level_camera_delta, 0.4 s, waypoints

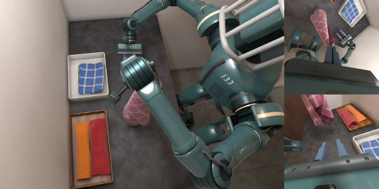R -4 903 541, 3 52 -85, -100 1 -2, 31. L 25 611 336, 5 90 44, -53 -35 77, 2. Camera 1063, 5 91 42, 100 -6 0

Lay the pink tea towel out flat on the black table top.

R500500500 L503501500498528508498
